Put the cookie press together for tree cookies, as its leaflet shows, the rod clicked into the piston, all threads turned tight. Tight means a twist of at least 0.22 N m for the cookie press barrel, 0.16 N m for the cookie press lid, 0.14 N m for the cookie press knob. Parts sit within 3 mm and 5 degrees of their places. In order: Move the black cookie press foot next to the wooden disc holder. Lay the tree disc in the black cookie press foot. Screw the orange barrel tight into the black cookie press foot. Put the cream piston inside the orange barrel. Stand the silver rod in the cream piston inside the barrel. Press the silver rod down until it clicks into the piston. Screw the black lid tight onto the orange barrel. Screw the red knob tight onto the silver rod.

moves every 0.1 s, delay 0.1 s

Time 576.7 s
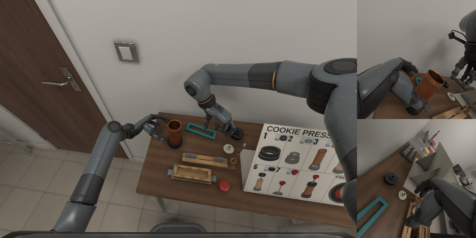C553 R543640345495598482597500476071t517503624i527590625m506591625r487540566e581552311 L487649350589542484483501402082t517502624i528404625m506404624r487460566e431622245 E500553

R523517498497457500500
R520519497497457499500
R516521496497458498500
R510521496498463498500
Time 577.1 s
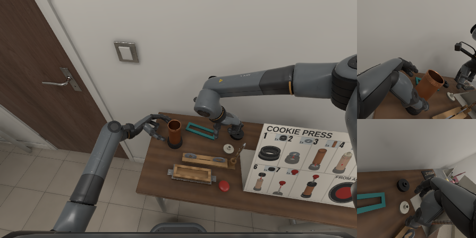C553 R554647344509597479592500540071t517503624i527590625m506591625r487540566e588547308 L487649350589542484483501402082t517502624i528404625m506404624r487460566e431622245 E500553

R506517497499471499500
R503513497499478500500
R502509498500485500500
R500505499500493500500
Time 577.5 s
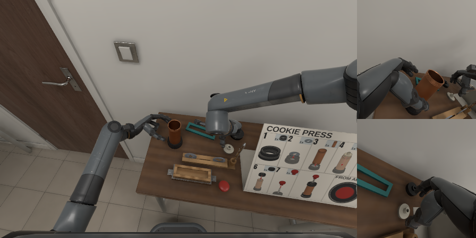C553 R558655342520597483563500578071t517503624i527590625m506591625r487540566e591546306 L487649350589542484483501402082t517502624i528404625m506404624r487460566e431622245 E500553

R500502500500498500500
hold
hold
R502506499t500502500i500497500m500497500 L507504500499500500500t500498500i500503500m500503500
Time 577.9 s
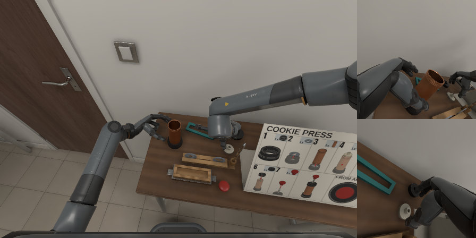C553 R558656342521597485557500582071t517503624i527590625m506591625r487540566e592546306 L487649350589542484483501402082t517502624i528404625m506404624r487460566e431622245 E500553

R503514497t500508500i499492500m500492500 L514508500t500496500i499505500m500505500e499499503
R504518497t500511500i499488500m500488500 L519510500t500496500i500505500m500505500e495498504
R504519497500501500500t500511500i499488500m500488500 L519511499t500496500i499505500m500505500e500500502
R503517497t500510500i499488500m500488500 L517509498t500496500i499505500m500505500e506501500
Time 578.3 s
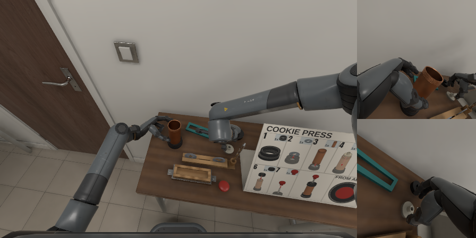C553 R559662341521597485558500582053t517512624i527580625m506581625r487540566e591549307 L493652350589542484482500402073t517498624i528409625m506409624r487460566e431622246 E500553

R503513498t500509500i500495500m500494500 L514506497t500496500i499505500m500505500
R502508499t500499500 L509504498t500496500i500505500m500505500
R502506498t500502499i500497499m500497499 L506503498t500496500i500505500m500505500
Rt500501500i500498500m500498500 Lt500496500i500505500m500505500
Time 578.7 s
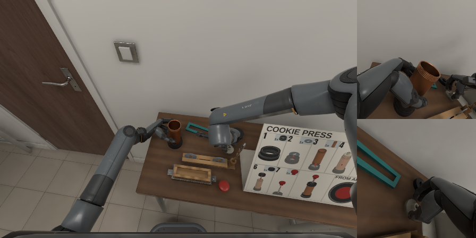C553 R560667340521597485558500581038t517518624i526573625m506573625r487540566e590553307 L498655349589542484482500402062t517494624i527415625m506415624r487460566e433622246 E500553

Rt500502500i500499500m500499500 Lt500496500i500505500m500505500
Rt501508499i500497500m500496499r500500499 Lt500496500i500505500m500505500
Rt500501500i500499500m500499500r500500501 Lt500496500i500505500m500505500
Rt500506499i500497499m500497499r500500499 Lt500501500i500505500m500505500
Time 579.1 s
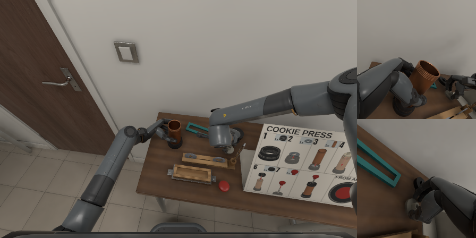C553 R561668340521597485558500581030t517523623i526570624m506569624r487540566e590554307 L499655349589542484483500402052t517490624i526422625m506421624r487460566e434622246 E500553

Rt499499500i500501500m500502500r500500501 Li500505500m500505500
Rt500503500i500496500m500496500 Li500505500m500499500
Rt500503501i500497501 L500500500i500505500m500499500
Ri500496500 Lt500499500i500501500m500501500
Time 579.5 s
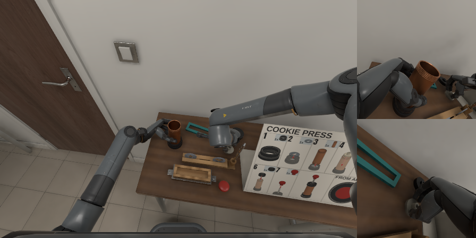C553 R560668340521597485558500581026t517525623i525567624m506568624r487540567e590554307 L498655349589542484483500402050t517492624i526427625m506423625r487460566e433622246 E500553

R500500500t500504500i500495500m500496500 Lt500492499i500502499m500505499
Rt500505500i500495500m500496500 Lt500486499i500505499m500507499r500500497
Rt500505500i500495500m500496500 Lt501482499i499507499m500508498
Rt500505500i500500499m500496500 Lt501484499r500500497
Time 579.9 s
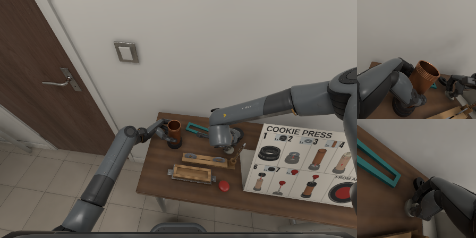C553 R561668340521597485558500581016t517530624i525562625m506562624r487540567e590554307 L498655349589542484483500402046t517489623i526428624m506425625r487460565e433622246 E500553

Rt500499500i500501500m500496501 Lt501483498i499509498m500509498r500500497
Rt500501499i500499500m500501500 Lr500500497
Rt500507498i500496500m500498499r500500499 Lr500500497
Rt501514496i499493498m500496497r500500497 Lm500509498r500500497
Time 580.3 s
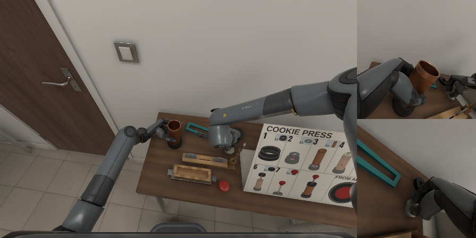C553 R560668340521597485558500581014t517531624i525562625m506561625r487540567e590554307 L499655349589542484483500402045t517489624i526429624m506426624r487460561e433622246 E500553

Rt502517495i499492497m500493497
Rr500500497
Rt500511497m500490496r500500497 Lr500499498
Rt499509497i500499500r500500497
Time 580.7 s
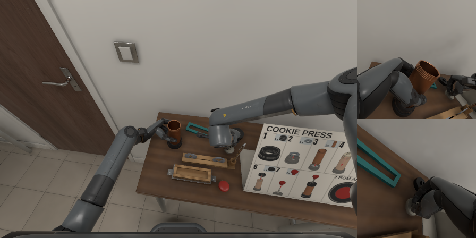C553 R561668340521597485558500581004t519538622i524554622m506562625r487540563e590554307 L499655349589542484483500402045t517489624i526429624m506426624r487460558e433622246 E500553

Rr500500497
Ri500499500m500489495r500500497 Lr500498499
R500493500
R500480500t499510497i500499500m500488495r500501497
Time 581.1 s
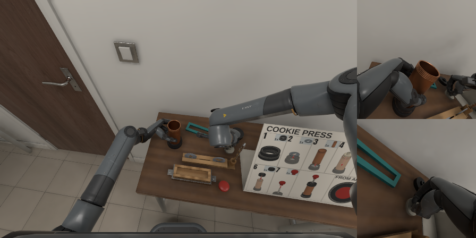C553 R560668340521597485558500581004t519537623i524553622m506562625r487540560e590554307 L499655349589542484483500402045t517489624i526429624m506426624r487458556e433622246 E500553

R494467501
R482459502
R472457504t498511496m500490496r500501499
R463460505
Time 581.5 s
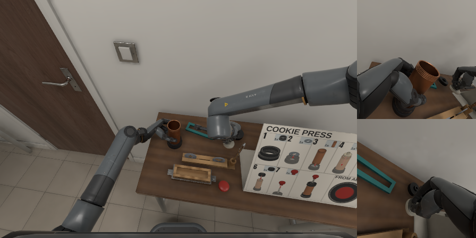C553 R555653341521597485558500581004t518536623i524553622m506561625r487541557e591545306 L498655349589542484483500402045t517489624i526429624m506426624r486457556e433622246 E500553

R458464506
R456467506
R455470506
R453471507
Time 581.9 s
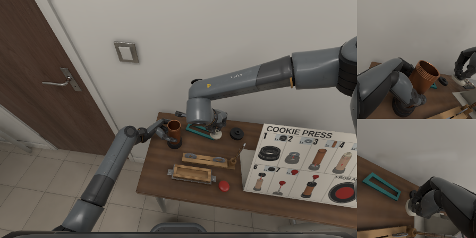C553 R537637343521597485558500581004t518537623i524553622m506562625r487542557e584539310 L499655349589542484483500402045t517489624i526429624m506426624r486457556e433622246 E500553

R452472507
R452473507
R451475507
R450479507
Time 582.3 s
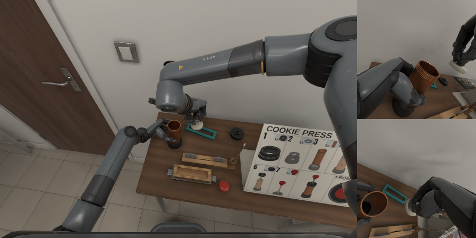C553 R516625347521597485558500581004t518537623i524553622m506562625r487542557e569537314 L499655349589542484483500402045t517489624i526429624m506426624r486457556e433622246 E500553

R455490506
R465505505
R479515504
R492517502501500500500
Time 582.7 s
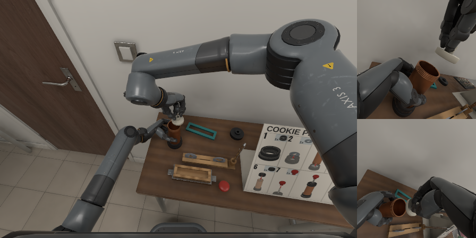C553 R498623349521596484558501581004t518537623i524553622m506562625r487542557e553539315 L499655349589542484483500402045t517489624i526429624m506426624r486457556e434622246 E500553

R500513500
Rt498510497m500488495r500501500
hold
hold
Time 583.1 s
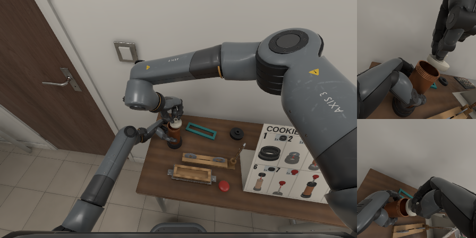C553 R497627350521597485558500581005t517536623i524553622m506562625r486543557e550542315 L498655349589542484483500402045t517489624i526429624m506426624r486457556e433622246 E500553

R497501501500500501500
R495502502500500502500
R495504502
R496507501
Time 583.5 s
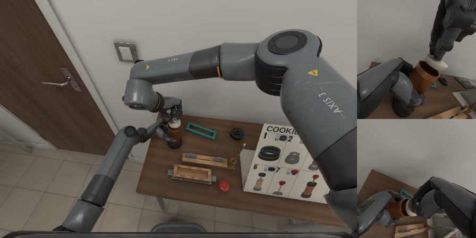C553 R496628350520597485558501581005t517536623i524553622m506561625r486543557e549543315 L498655349589542484483500402045t517489624i526429624m506426624r486457556e433622246 E500553

R498508500
R499508500
R500508500
R500508500
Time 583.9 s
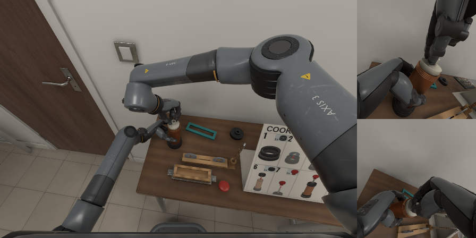C553 R495632350520597485558501581005t516536623i524553622m506562625r486543557e548545315 L499655349589542484483500402045t517489624i526429624m506426624r486457556e434622246 E500553

R500507500
R500505500
hold
Rt501511496m500489495
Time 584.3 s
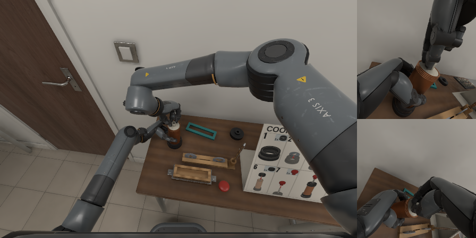C553 R495634350520597485558501581005t516536623i524553622m506562625r486543557e547546315 L499655349589542484483500402045t517489623i526429624m506426624r486457556e434622246 E500553

hold
hold
Rt500505499m500494498
R500499500t499500500m500500501
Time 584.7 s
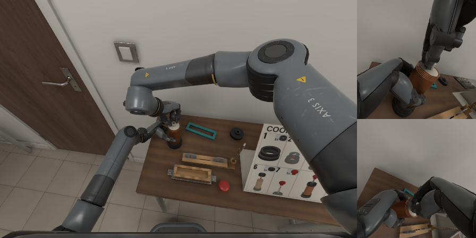C553 R495634350520597485558501581005t517536623i524553622m506562625r486543557e547547315 L498655349589542484483500402045t517489623i526429624m506426624r486457556e433622246 E500553

R500498500t499499500i500501500m500501500
Rt499499500i500502500m500502499
R500498500t500498500i500503500m500502499
R500497500500501501500t500497500i500504501m500502500
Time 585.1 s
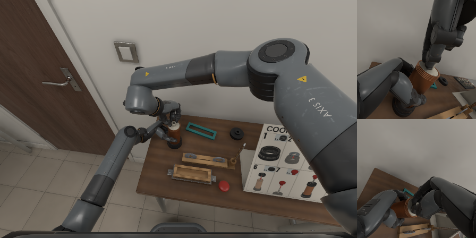C553 R495634350519597485558501581009t517534623i524554622m506564625r486543557e547546315 L498655349589542484483500402045t517489623i526429624m506426624r486457556e433622246 E500553

R501488500501509501500t500491500i501511502m500507500r500499504
R504477499501519500500t500486500i502517502m500512500r500499505
R516468494503530500500i501515501m500509499r500499505
R530466489504537500500i501510501r500499505e516478500
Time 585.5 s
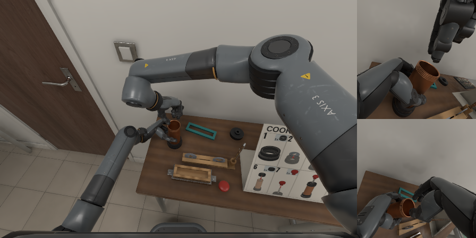C553 R496627350515597483573500568031t517523624i525568624m506573625r487542561e547545315 L499655349589542484483500402045t517489624i526429624m506426624r486457556e434622246 E500553

R542470485504540499500r500499504e520466498
R549475482504541498500i500502500r500499504e522463496
R551481480504541497500e526464493
R551484480503541497500e533474492
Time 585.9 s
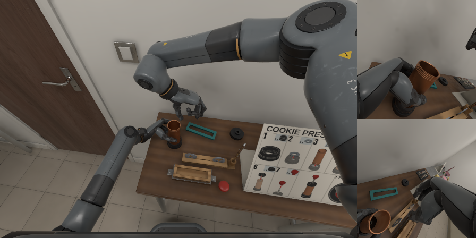C553 R514615343506598484599497515040t517519623i526574625m506575624r487541566e556532314 L498655349589542484483500402045t517489623i526429624m506426624r486457556e433622246 E500553

R552486480503541497500e542485491
R552489479502541496500
R553490478502542496500
R553493478501541495500
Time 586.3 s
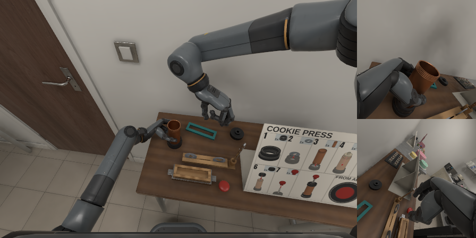C553 R535609335501599486589493454040t517519623i526575625m506575624r487541567e573524310 L498655349589542484483500402045t517489623i526429624m506426624r486457556e433622246 E500553

R553497478500541495500
R549503478500540495500
R539512481499536496500
R524520486499529497500e522509487
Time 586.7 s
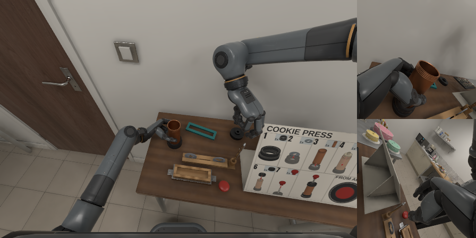C553 R557608325499599487546489412040t517519623i526575625m506575624r487541567e594524301 L498655349589542484483500402045t517489623i526429624m506426624r486457556e433622246 E500553

R511521492499521498500
R502517497499514499500
R499509499500507499500
R500503499500502500500
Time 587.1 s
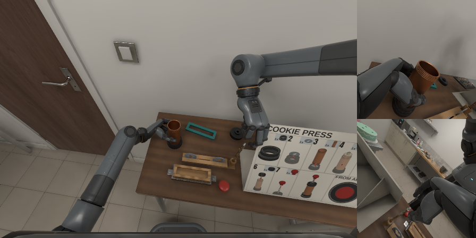C553 R561616322498599486519487403040t517519623i526575625m506575624r487541567e601528297 L499655349589542484483500402045t517489623i526429624m506426624r486457556e433622246 E500553

hold
hold
R500506499t500503500i500498500m500498500 Lt502483498i500507499
R500512498t500505500i500495500m500496500 Lt502485499i500506499m500508498
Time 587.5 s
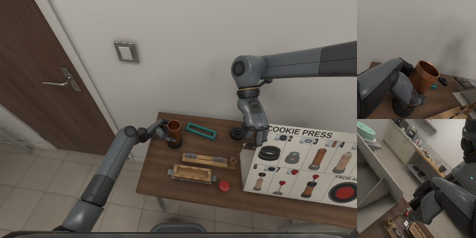C553 R561617322498599486518487403040t517519623i526575625m506575624r487541567e601529297 L498655349589542484483500402045t517489623i526429624m506426624r486457556e433622246 E500553

R501515498t500505500
R501517498t500504500i500495500m500496500 Lt502486499m500507498
R500517498t500504500i500495500m500496500 Lt501487499i500505499
R500517498t500504500i500495500m500496500
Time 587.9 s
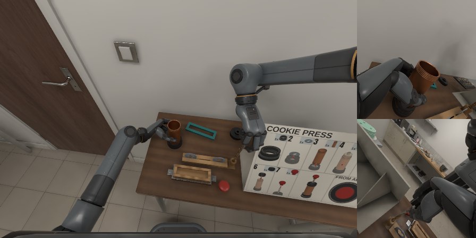C553 R562624321498599486518487403029t517524623i526569625m506571624r487541567e601532298 L498655349589542484483500402045t517489624i526429624m506426624r486457556e433622246 E500553

R500514498t500504500i500495500m500496500
R499511498t500504500i500495500m500496500
R499508498t500504500i500495500m500496500
R500504499t500504500i500495500m500496500 Lt501488499
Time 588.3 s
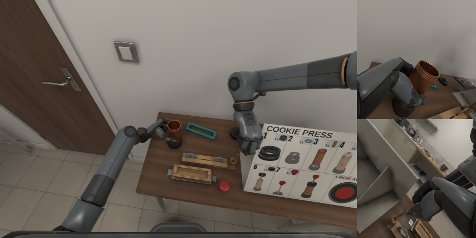C553 R562630321498599486518487403019t517529624i525563625m506566624r487541567e600535299 L498655349589542484483500402045t517489624i526429624m506426624r486457556e433622246 E500553

Rt500504500i500495500m500496500
R500500500t500504500i500495500m500496500
Rt500504500i500495500m500496500
Rt500504500i499495500m500496500
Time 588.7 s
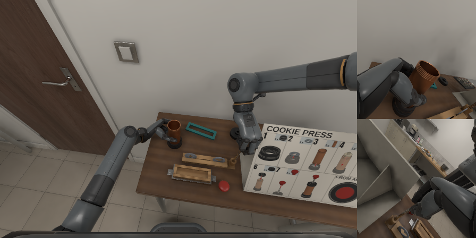C553 R562630321498599486518487403009t517534624i524557625m506561624r487541567e600536300 L498655349589542484483500402045t517489624i526429624m506426624r486457556e433622246 E500553

Rt500504500i500495500m500496500
Rt500505500m500496500
Rt500501500m500501500
Rt501504498i500497499m500499499r500500499
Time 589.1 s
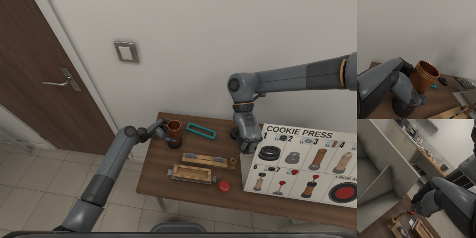C553 R562630321498599486518487403002t517537624i524552625m506557625r487541567e600536300 L498655349589542484483500402045t517489624i526429624m506426624r486457556e433622246 E500553

R500498500500501500500t501508497i500496498m500496498r500500497
R500487499500505500500
R499473499500510500500t500506498i500498499r500500497
R496459497500516500500r500500497e513481484
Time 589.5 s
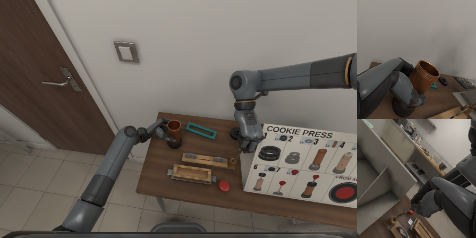C553 R562626320497599486513487402000t517539623i524549624m506557624r487541564e601535298 L499655349589542484483500402045t517489624i526429624m506426624r486457556e433622246 E500553

R491452495500520500500t500506498m500495498r500500497e514477480
R479453494500521500500t500507498r500500497
R466460494500521500500t500508497i500498499m500494497r500500497
R457467501500521499500
